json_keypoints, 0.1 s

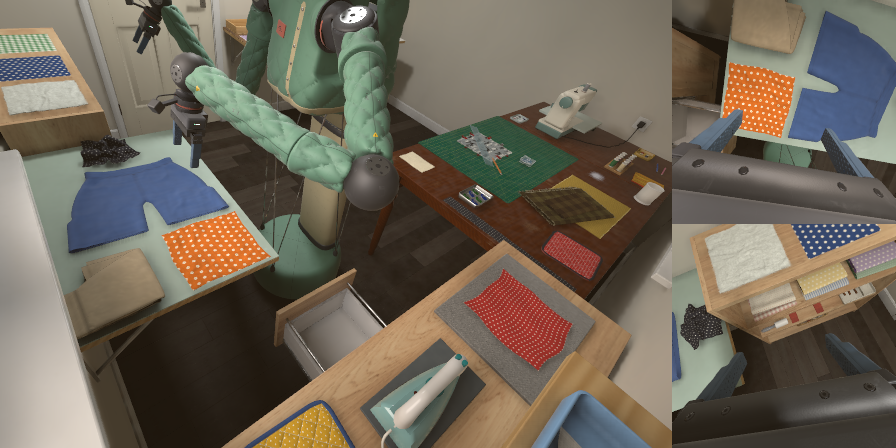R 475 -648 1087, 54 -11 -84, -16 -99 3, 110. L 603 219 1113, 20 0 -98, 0 -100 0, 110. Base. Camera 837 1038 1663, -53 -50 -69, -78 61 16
{"right": {"points": [410.7, -635.2, 1187.4, 485.5, -584.3, 1085.3, 465.1, -712.6, 1089.1]}, "left": {"points": [579.3, 219.1, 1230.3, 603.0, 154.2, 1112.6, 603.3, 284.2, 1112.8]}, "base": [0.0, 0.0, 0.000]}

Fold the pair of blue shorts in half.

{"right": {"points": [435.6, -587.4, 1192.9, 503.7, -534.1, 1087.3, 486.9, -662.9, 1091.5]}, "left": {"points": [579.5, 219.3, 1230.4, 603.2, 154.2, 1112.8, 603.7, 284.2, 1112.8]}, "base": [0.0, -0.1, 0.000]}
